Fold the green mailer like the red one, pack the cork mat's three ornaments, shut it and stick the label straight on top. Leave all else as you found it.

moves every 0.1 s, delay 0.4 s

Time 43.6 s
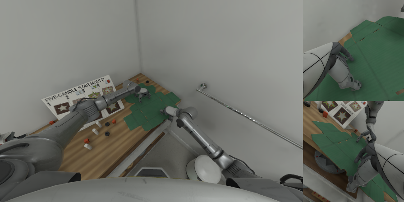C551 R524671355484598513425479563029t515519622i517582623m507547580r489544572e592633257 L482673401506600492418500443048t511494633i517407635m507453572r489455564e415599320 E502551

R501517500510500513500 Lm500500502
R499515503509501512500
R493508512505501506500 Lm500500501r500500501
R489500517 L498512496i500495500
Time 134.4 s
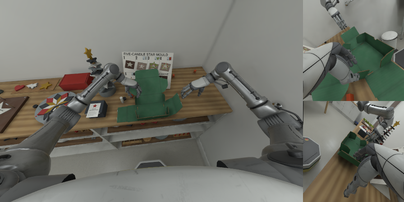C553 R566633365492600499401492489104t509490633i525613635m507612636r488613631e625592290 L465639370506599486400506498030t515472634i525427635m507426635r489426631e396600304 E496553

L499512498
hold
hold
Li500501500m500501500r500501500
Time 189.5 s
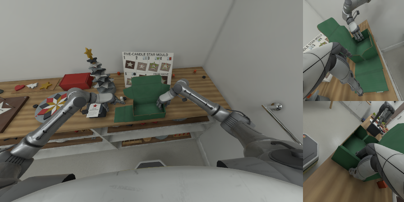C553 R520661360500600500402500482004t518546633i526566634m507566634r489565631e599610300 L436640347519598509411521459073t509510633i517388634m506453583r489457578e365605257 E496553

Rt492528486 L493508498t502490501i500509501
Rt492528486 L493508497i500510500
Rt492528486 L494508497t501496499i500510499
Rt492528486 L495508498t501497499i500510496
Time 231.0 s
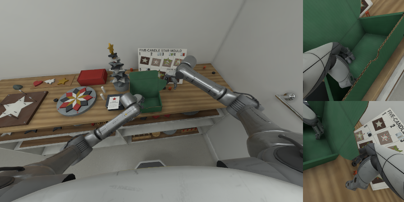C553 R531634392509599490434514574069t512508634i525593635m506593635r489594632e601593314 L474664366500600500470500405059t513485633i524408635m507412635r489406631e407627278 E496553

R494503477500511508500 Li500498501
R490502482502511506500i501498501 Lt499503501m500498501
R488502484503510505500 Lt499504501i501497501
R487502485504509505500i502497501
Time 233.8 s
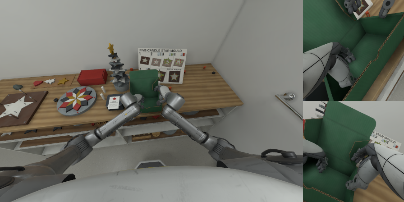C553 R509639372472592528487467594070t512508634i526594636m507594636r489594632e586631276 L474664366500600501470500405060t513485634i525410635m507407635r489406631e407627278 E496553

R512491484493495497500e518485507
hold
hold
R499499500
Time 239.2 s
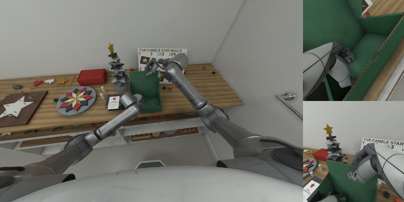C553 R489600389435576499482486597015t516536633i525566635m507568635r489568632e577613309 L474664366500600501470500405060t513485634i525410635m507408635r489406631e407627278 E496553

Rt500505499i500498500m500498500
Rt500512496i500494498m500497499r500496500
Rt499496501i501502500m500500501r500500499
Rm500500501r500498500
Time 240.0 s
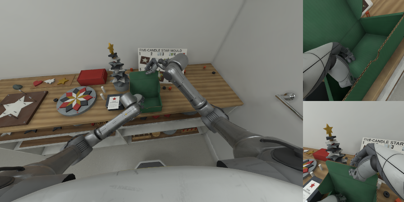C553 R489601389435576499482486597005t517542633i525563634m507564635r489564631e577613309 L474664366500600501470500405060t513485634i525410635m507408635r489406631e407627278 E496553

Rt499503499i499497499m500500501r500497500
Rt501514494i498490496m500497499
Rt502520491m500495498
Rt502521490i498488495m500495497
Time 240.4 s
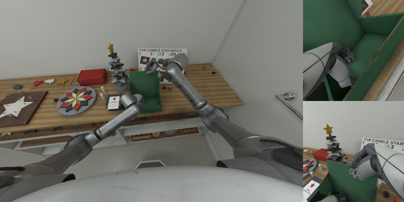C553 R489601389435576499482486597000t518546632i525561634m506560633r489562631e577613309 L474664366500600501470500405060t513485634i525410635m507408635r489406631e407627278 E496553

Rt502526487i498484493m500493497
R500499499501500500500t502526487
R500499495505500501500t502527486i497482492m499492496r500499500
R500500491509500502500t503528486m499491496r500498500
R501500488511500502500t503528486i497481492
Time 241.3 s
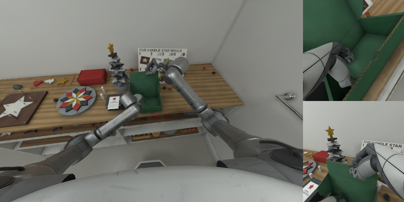C553 R489601387434575506483477596000t518548632i523562634m506559634r489558631e577616306 L474664366500600501470501405060t513485634i525410635m507408635r489406631e407627278 E496553

R501506494517500503500t502527486i504479491
R501508493517500503500t501526486i504478490
R501510492516500503500t501525487
R500512491516500504500t500524487i502476489
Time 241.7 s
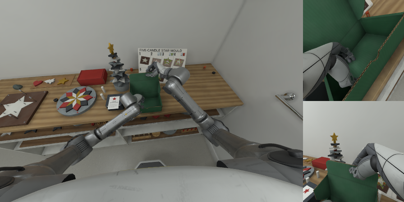C553 R490601384431569521483456588000t518548632i517561634m505559634r489557631e578623296 L474664366500600501470500405060t513485634i525410635m507408635r489406631e407627278 E496553

R500514492515500503500t499524488
R500517493514500502500t499522488m500490495
R500520494513500502500t498521489i501473488m500489495
R500522495513500502500t502523486i502476490m500489495
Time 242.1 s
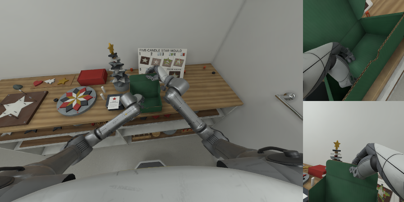C553 R490602382428558537486435574000t519550631i521564635m506559634r489556631e577630285 L474664366500600501470500405060t513485634i525410635m507407635r489406631e407627278 E496553

R500523496512500502500t502522487
R499523499511500502500t502522488r500494497
R499521500510500502500t502523487i492476490
R499519499510499502500t503525486i491480492
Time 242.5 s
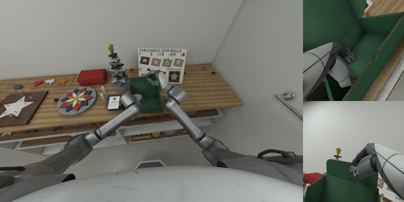C553 R491605379425545549490419558000t519554630i522566636m506561635r489557631e576634274 L474664367500600501470501405060t513485634i525409635m507407635r489406631e407627279 E496553

R499519499510499501500t503527485i493481492
R499521501511500501500t503527485
R498522503509500502500t502521490i499486495m500489496r501490496
R498513503501499501500t501508497i500496499m500496499r500496499
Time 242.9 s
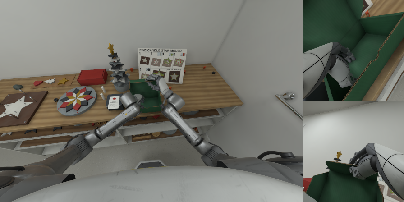C553 R491610377424532557493409541000t519551631i526564636m506563636r488563633e574637268 L474664367500600501470500405060t513485634i525410635m507408635r489406631e407627279 E496553

R499501501493499499500t500501499i500501500m500499500r500498500
R498493500489500498500i499502500m500500499
R498490499488500498500m500498499
R499488498487500498500m500498499r500497499
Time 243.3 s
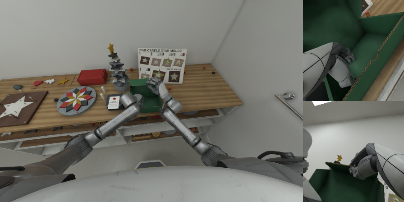C553 R491615377424520562495403525000t518548632i524562635m507565636r489567634e574637268 L474664367500600501470501405060t513485634i525410635m507408635r489406631e407627279 E496553

R499487498486500498500t500499500i500502500m499501500r500500499
R499486498487500498500t499492500i500506500m499505499r500505498
R500484497487500498500t499492501i501503500m500502499r500504498
R501482493488500498500t498490502i501505500m500503500r500505499
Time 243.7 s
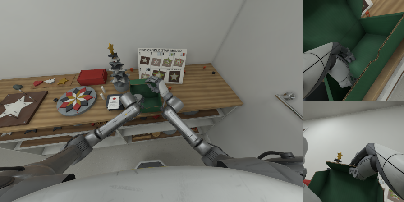C553 R491612377424530558493408538001t518548632i524565636m507566636r488566634e575637267 L474664366500600501470501405060t513486634i525410635m506408635r489406631e407627278 E496553

R501482488488500498500t499492502i501502500r500502499
R501481485488500497500t498490502i500505500m500505500r500504500
R501482486489500497500t498491501
R501489492i500502500
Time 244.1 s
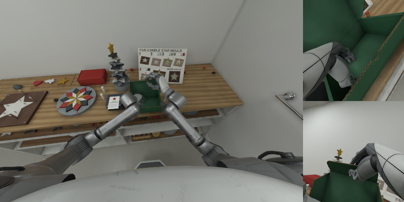C553 R491606375425543551490417555012t517541632i524570636m506569635r488570632e575636267 L474664366500600501470500405060t513486634i525410635m507408635r489406631e407627278 E496553

R500496497
Ri500499500r500500499
hold
E502499
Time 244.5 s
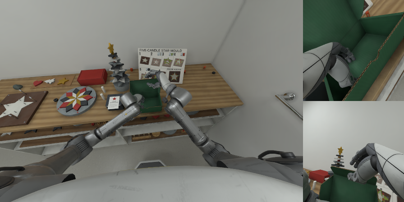C553 R492599369427553543488428568028t515530634i524574636m506573635r488574632e576636270 L474664366500600501470500405060t513485634i525410635m507408635r489406631e407627278 E496553

E519492
E548480
E582467
E608456
E618453
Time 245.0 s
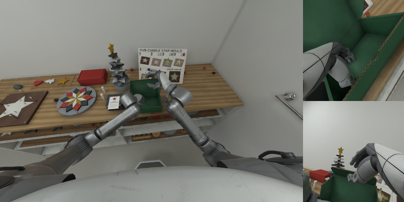C553 R492599369427553543488428568029t515528634i524574636m506574635r488574631e577635269 L475664366500600501470500405060t513485634i525410635m507408635r489406631e408627279 E496553

E608456
E580468
hold
hold
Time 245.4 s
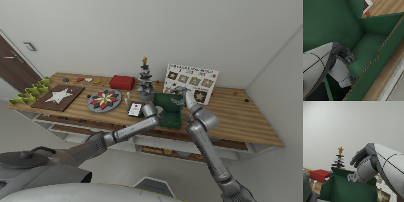C545 R538602360446553565511428568029t515528634i524574636m506574635r488574631e584638238 L520666363500600501440500420060t513485634i525410635m507408635r489406631e428629303 E515545

hold
hold
hold
hold
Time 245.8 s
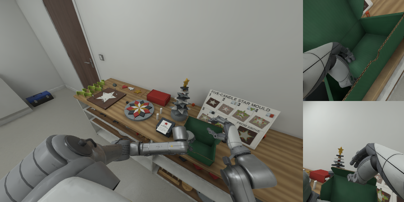C538 R577604337470553579533428561029t515528634i524574636m506574635r488574631e581640207 L562669346500600501417500444060t513485634i525410635m507408635r489406631e455632319 E535538

hold
R497500480 L497489499
R496500460498499500500 L497468499
R505502453494499498500 L498451499r500501500e505488517
R517505458490499495500 L497449496t500502500i500499500m500499500r500499500e507487518
R528508470487498492500 L493458485e504492509
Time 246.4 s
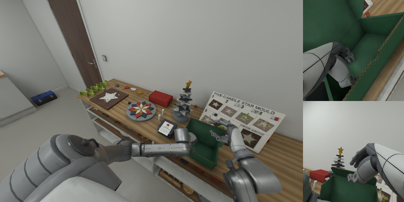C537 R578604336471553580534428560029t515528634i524574636m506574635r488574631e581640206 L563669345500600501416500445060t513485634i525410635m507408635r489406631e456632320 E535537

R534510480485497491500 L487468475r500499500e499499500
R536510484484497492500 L477478475
R535509484484498492500 L468486483499499500500
R534509485485498491500 L460489499500498500500
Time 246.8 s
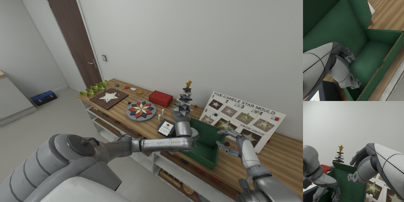C537 R581606319473560575531432566029t515528634i524574636m506574635r488574631e587637189 L562652344500600500416500445067t512490634i525407636m507407635r489407631e457628325 E535537

R533509485485498491500 L457490515
R534509486484498491500 L457491525500500500500
R535510486484498491500 L459492529500501499500
R535510485484498491500 L461491532501502498500
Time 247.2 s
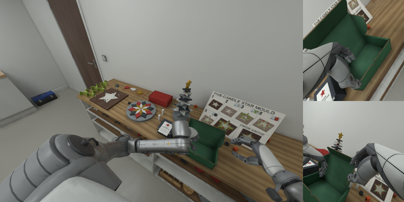C537 R596611310478578559521445581029t515528634i524574636m506574635r488574631e610620180 L553643336500600500417501445069t512491634i525407636m507406635r489406631e451630323 E535537

R534510484484498491500 L462491532502503497500
R534510485485499491500 L463491532502503497500
R532509486486499492500 L463492532502503498500
R520505491491499495500 L463491533502503498500
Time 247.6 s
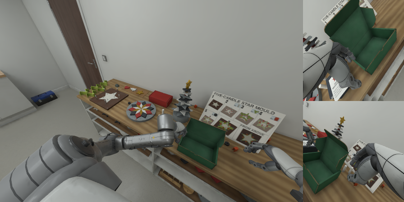C537 R612617303488591539512463592029t515528634i524574636m506574635r488574631e626600175 L536639345501600501417502444069t512491634i525407636m507406635r489406631e435626325 E535537

L463491533502503497500
R499499499 L463492532501503497500
L462492531501503497500
L463491532502503497500
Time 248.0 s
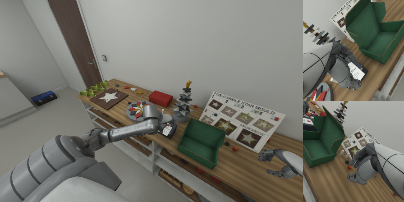C537 R627622296499599517506483598029t515528634i524574636m506574635r488574631e634584175 L521635359506600503414506449069t512491634i525407636m507406635r489406631e416618327 E535537

L466492530502502498500
L479495519501501499500
L492498506
hold
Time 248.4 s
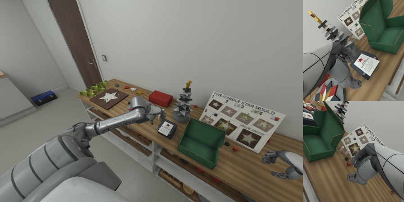C537 R629622295500599514506486599029t515528634i524574636m506574635r488574631e635582175 L506632373510599505412511453069t512491634i525407636m507406635r489406631e400607327 E535537

hold
hold
hold
L500499498
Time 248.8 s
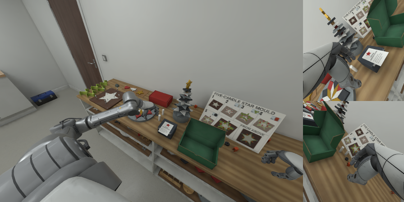C537 R629622295501599514506486599029t515528634i524574636m506574635r488574631e635582175 L497630382512599506412514455069t512491634i525407636m507406635r489406631e392600326 E535537

R499499498
hold
L499499499
hold
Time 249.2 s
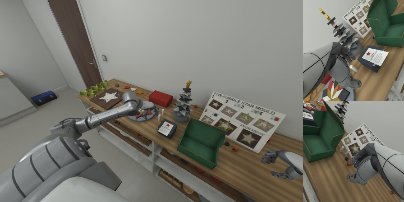C537 R629622295501599514506486599029t515528634i524574636m506574635r488574631e635582175 L497630382512599506412514455069t512491634i525407636m507406635r489406631e392600326 E535537

L499499499
B500502499
B500508495
B500516489
B500525483
B501534478
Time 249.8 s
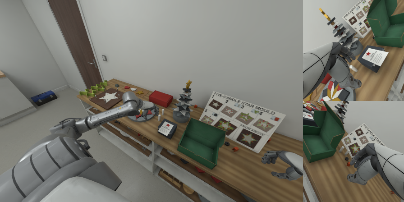C537 R629622295500599514506486599029t515528634i524574636m506574635r488574631e635582175 L497630381512599506412514455069t512491634i525407636m507406635r489406631e392600326 E535537

B501542473
B501548469
B501554464
B502560461
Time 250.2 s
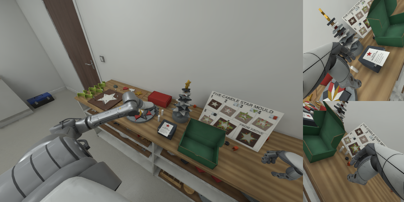C537 R629622295500599515506485599029t515528634i524574636m506574635r488574631e634582175 L496629382512599506412513455069t512491634i525407636m507406635r489406631e391600327 E535537

B502564458
B503567456
B503570454
B503572453
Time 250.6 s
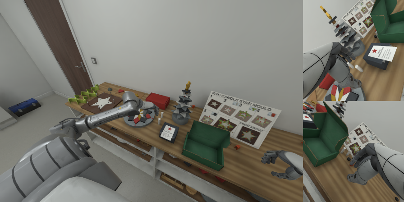C537 R629622295500599514506486599029t515528634i524574636m506574635r488574631e635582175 L496629381512599506412513455069t512491634i525407636m507406635r489406631e392600327 E535537

B503571453
B503570453
B502568455
B502565457
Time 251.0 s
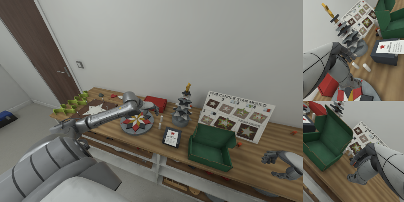C537 R629622295500599515506485599029t515528634i524574636m506574635r488574631e635582175 L497629381512599506412513455069t512491634i525407636m507406635r489406631e392600327 E535537

B502560460
B502555464
B501549468
B501543472
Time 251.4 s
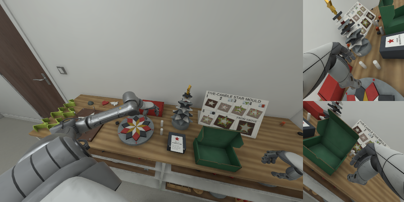C537 R629622295501599514506486599029t515528634i524574636m506574635r488574631e635582175 L497630381512599506412514455069t512491634i525407636m507406635r489406631e392600326 E535537

B501535477
B501527483
B500518488
B500509494
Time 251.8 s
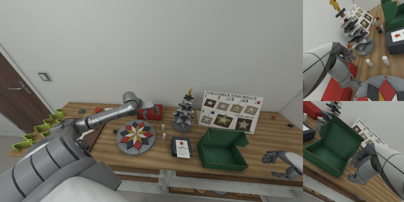C537 R629622295501599514506486599029t515528634i524574636m506574635r488574631e636582174 L497630381512599506412514455069t512491634i525407636m507406635r489406631e393600326 E535537

R501500498500500500500
hold
hold
hold
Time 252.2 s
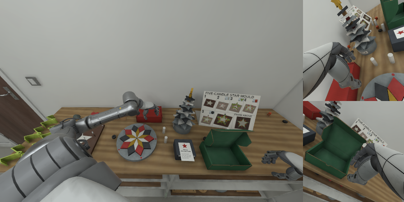C537 R630622295501599514506486599029t515528634i524574636m506574635r488574631e636582174 L497630381512599506412514455069t512491634i525407636m507406635r489406631e393600326 E535537

hold
E500503
E501518
E502541
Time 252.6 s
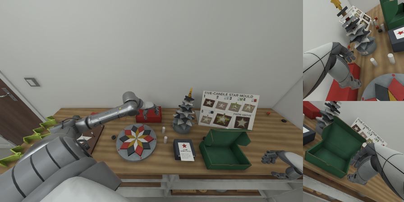C537 R629622295501599514506486599029t515528634i524574636m506574635r488574631e635582175 L496629381512599506412513455069t512491634i525407636m507406635r489406631e392600327 E535537

E503556
E502551
hold
hold
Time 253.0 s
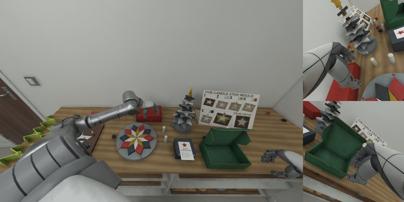C538 R629622295501599514506486599029t515528634i524574636m506574635r488574631e635582175 L497629381512599506412514455069t512491634i525407636m507406635r489406631e392600327 E535538

hold
hold
hold
hold
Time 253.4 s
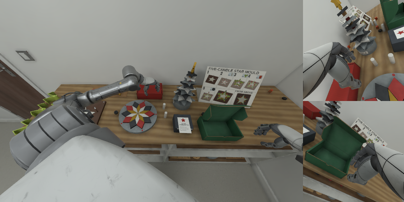C550 R630618297501599514506486599029t515528634i524574636m506574635r488574631e635578177 L498625385512599506411513456069t512491634i525407636m507406635r489406631e393596331 E536550

hold
Lt500501500i500499500m500501500
Lt499505501i498494501m499514496r500508499
Lt498511501i495488501m499537478r499526490
Lt498515499i494485499m500542458r499545467
Lt498513498i493489497m501529456r500541451
Li496494498r501521454
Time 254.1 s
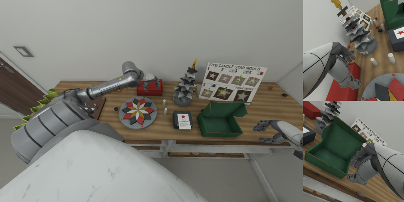C551 R630617298501599514506486599029t515528634i524574636m506574635r488574631e635578178 L498625385512599506411514456069t512492634i525406636m507407635r489406631e393595331 E536551

Lr501505474
Lm500500494r501500491
Lm500499495r501500497
hold
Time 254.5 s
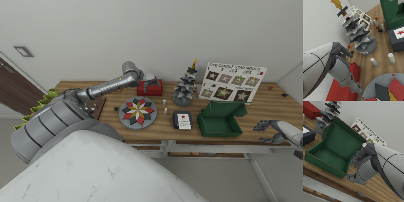C551 R630617298501599514506486599029t515528634i524574636m506574635r488574631e635578178 L498625385512599506411514456070t509507634i518391635m506451595r488452598e393595331 E536551

Lm500500499r500500499
L489500504500498500500t500498501i499502501
L471503514499493501500
L457505521498490502500t500496501i500505501
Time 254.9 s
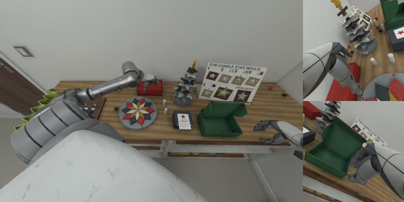C551 R630617298501599514506486599029t515528634i524574636m506574635r488574631e635578178 L498625385512599506411514456074t509510633i517388634m507453581r489457572e393595331 E536551

L453505524498489502500t500487503i500513503m500500498r500500498
L453505524499489501500t500499500i501500500m500500499r500499500
L453505524499488502500t500500499i500496498m500500501r500500501
L454504524499488502500t500502498i500493498m500500501r500500501
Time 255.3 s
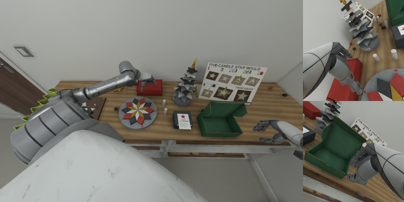C551 R630618298501599514506486599029t515528634i524574636m506574635r488574631e634578178 L490626389511599506414512450070t509509633i516391635m507453580r489457571e390594330 E536551

L454504524499489502500t501498499
L454505523499489502500t501496500e493495494
L454505523499489502500e495497495
L454505523499489502500t500497500i500494498
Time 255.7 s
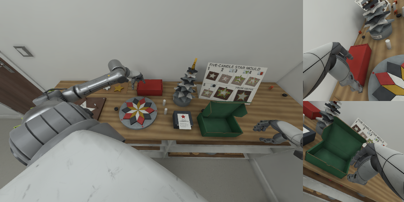C551 R630617298501599514506486599029t515528634i524574636m506574635r488574631e635578178 L470628400508600504424509436063t510504634i516398637m507453580r489456571e382589324 E536551

L454505524499489503500t500487501i500504501m500500498r500500498
L454504524499488503500t500499500i500492498m499500500r500501500
L455504523498488502500t500499500i500495498m500500501r500500501
L454505523498489502500t500500499i500499498m500500501r500500501
